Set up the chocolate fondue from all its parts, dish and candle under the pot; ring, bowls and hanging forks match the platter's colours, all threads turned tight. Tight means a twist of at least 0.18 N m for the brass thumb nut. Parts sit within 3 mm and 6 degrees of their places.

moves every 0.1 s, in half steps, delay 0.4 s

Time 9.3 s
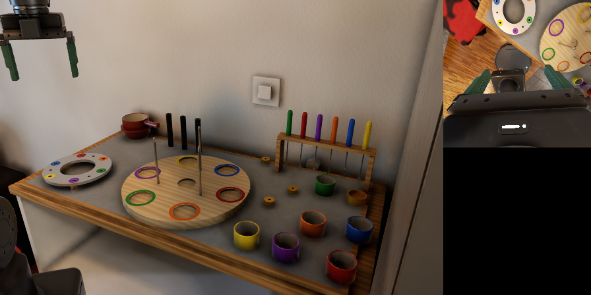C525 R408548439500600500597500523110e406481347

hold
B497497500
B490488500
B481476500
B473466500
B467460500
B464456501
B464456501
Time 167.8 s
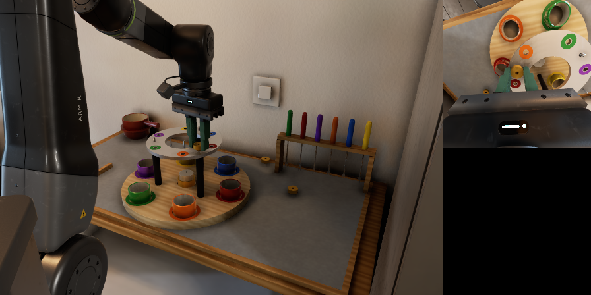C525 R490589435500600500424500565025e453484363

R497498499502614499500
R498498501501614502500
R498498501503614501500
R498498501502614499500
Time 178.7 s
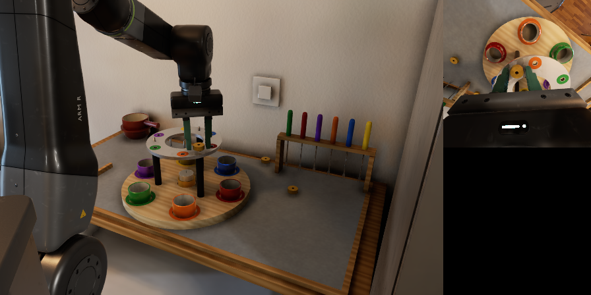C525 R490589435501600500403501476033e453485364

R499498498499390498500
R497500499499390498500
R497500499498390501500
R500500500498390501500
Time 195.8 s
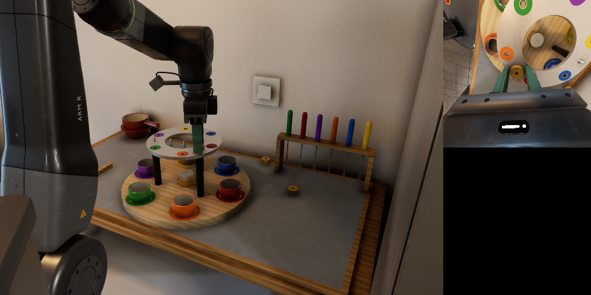C525 R490589435500600501501499600033e453485364

hold
R500500500500508500500
R500500500500548500500
R500500500500590500500
R500500500500608500500
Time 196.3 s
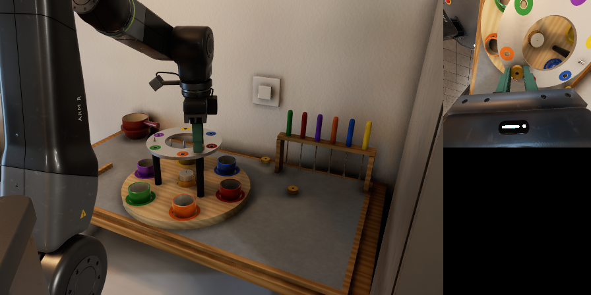C525 R490589435500600500501500600024e453485364

R500500500500610500500
R500500500502610499500
R499500498502612499500
R499500498502612499500
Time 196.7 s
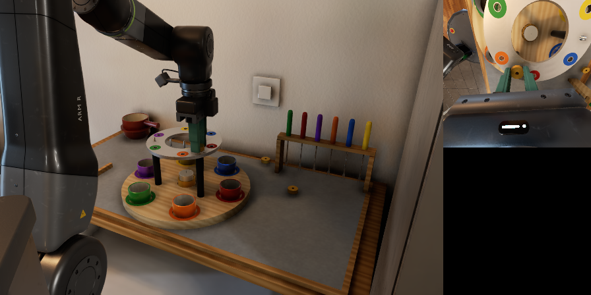C525 R490589435500600500555500583024e453485364

R499500498502610499500
R497500499502610499500
R497500499502612499500
R497500499500612500500
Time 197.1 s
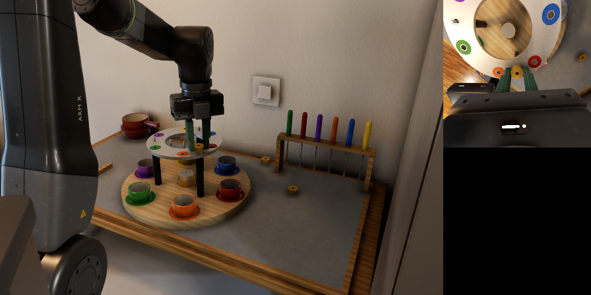C525 R490589435500600500597500524024e453485364

R497500499500610500500
R497500499502610499500
R497500499502610499500
R497500499502610499500
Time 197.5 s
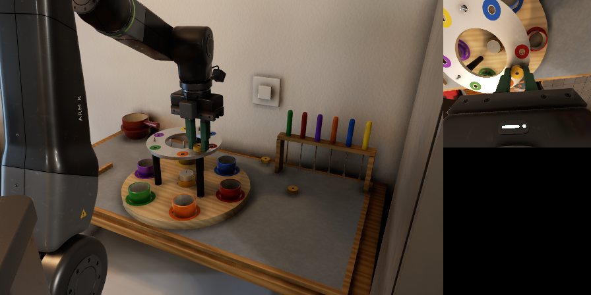C525 R490589435500600500582500442024e453485364

R498500501503612501500
R498500501503612501500
R498500501500606500500
R498500501500568500500
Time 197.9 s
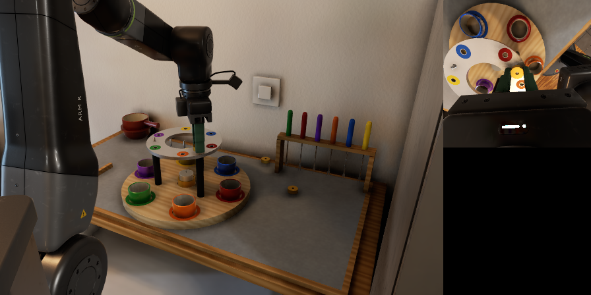C525 R490589435501600500500500400024e453485364

hold
R499500498502506499500
hold
hold
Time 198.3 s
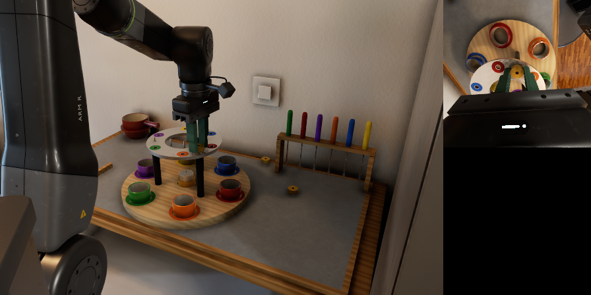C525 R490589435500600500437500423026e453485364

R501500497500502500510
hold
hold
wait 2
R497498499
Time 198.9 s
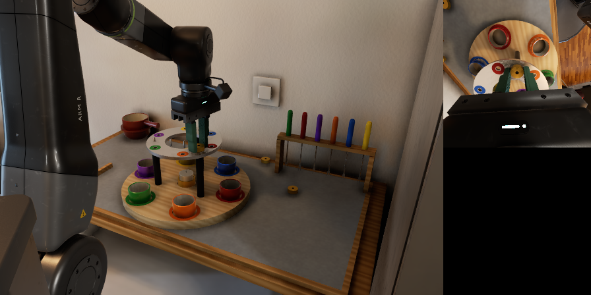C525 R490589435500600500435500424026e453485364

hold
hold
hold
R500482500500500500504
R504466505499498498500
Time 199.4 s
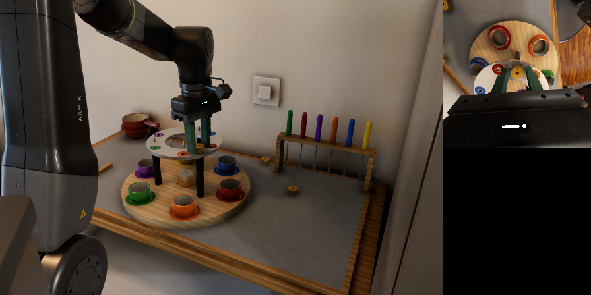C525 R490589435500600500435500424036e453485364

R519464521496490495500
R533472541492482490500
R549486558490476485500
R557498568489470483500
R559510574491468482500
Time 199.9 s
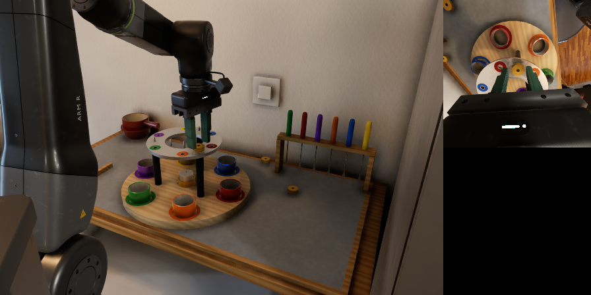C525 R491585436501600500436501423036e453485364

R559518574491470482500
R558530572492470480500
R558542572494470479500
R557554570496470480500
